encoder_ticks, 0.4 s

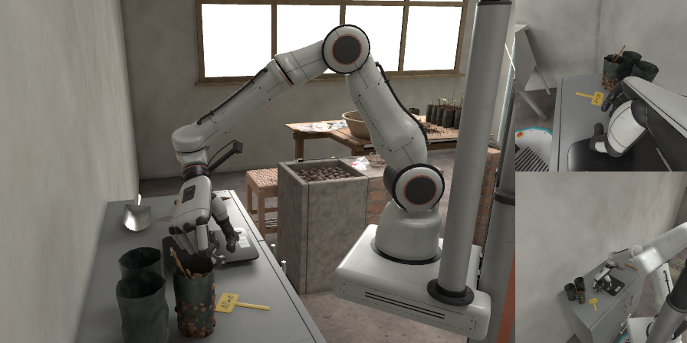R joints -26 24 103 -110 -89 120, 373 336 842, -46 -11 -88, -21 98 -2, 18, tips 24 39 155, 24 94 156, 9 62 105, -14 57 94, -31 55 85. Torso joints 384. Camera -86 990 1297, 48 -82 -30, -87 -50 -1
1747,2320,3221,794,1033,3416,18,24,39,155,24,94,156,9,62,105,-14,57,94,-31,55,85,384

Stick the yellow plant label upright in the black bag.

1720,2310,3241,796,1057,3414,11,24,44,155,24,89,156,9,62,105,-14,57,94,-30,56,84,384
